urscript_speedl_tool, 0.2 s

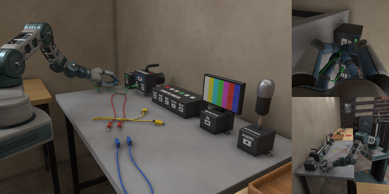R -184 339 1347, 86 34 39, 50 -72 -49, 6, tips 0 -14 156, 12 0 155, 0 10 155, -13 0 155. Base. Camera 391, 0 31 95, 100 0 0

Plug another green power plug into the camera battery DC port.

speedl(in_tool([-0.040, 0.034, 0.060, -0.05, 0.16, 0.28]), a=5)
rq_move(255)
set_thumb([0.000, 0.000, 0.000])
set_index([0.000, 0.000, 0.000])
set_middle([0.000, 0.000, 0.000])
set_ring([0.000, 0.000, 0.000])
set_base([0.000, 0.000, 0.00])
